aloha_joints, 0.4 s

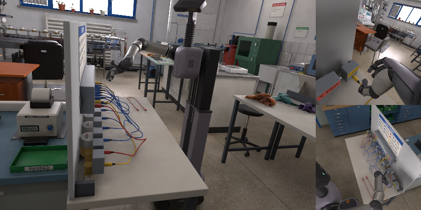R joints 102 12 64 86 62 89 -16, 594 -22 990, 50 12 -86, 23 -97 0, 12, tips 14 22 90, 14 57 92, 5 36 62, -8 34 55. Torso joints 818. Base. Camera 679 1472 1352, -28 -90 -32, -96 26 10
[1.785, 0.215, 1.114, 1.502, 1.074, 1.553, -0.272, 0.15, 0.014, 0.022, 0.090, 0.014, 0.057, 0.092, 0.005, 0.036, 0.062, -0.008, 0.034, 0.055, 0.818, 0.000, 0.000, 0.000]

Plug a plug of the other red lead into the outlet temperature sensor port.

[1.816, 0.273, 1.080, 1.775, 0.937, 1.423, -0.301, 0.16, 0.014, 0.022, 0.090, 0.014, 0.057, 0.092, 0.006, 0.036, 0.062, -0.008, 0.034, 0.055, 0.818, 0.000, 0.000, 0.000]
